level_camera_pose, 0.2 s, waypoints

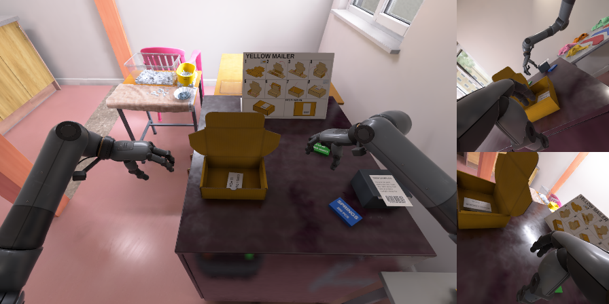R 314 505 463, -1 100 -1, -58 0 82, 76, tips 16 0 124, 28 92 124, 6 93 125, -13 40 66. L -216 484 387, 37 93 7, -91 38 -18, 72, tips 17 -3 123, 28 -91 125, 6 -91 125, -13 -41 67. Base. Head 0 46. Camera 1477, 0 72 70, 100 0 0
R579626366499600499442500582076t500500500i500500500m500500500r500500500 L446621347537593507409538482072t500500500i500500500m500500500r500500500 B500500500 E500500

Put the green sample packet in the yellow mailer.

R582628370499600499456500590076r500500499 Lm500501500
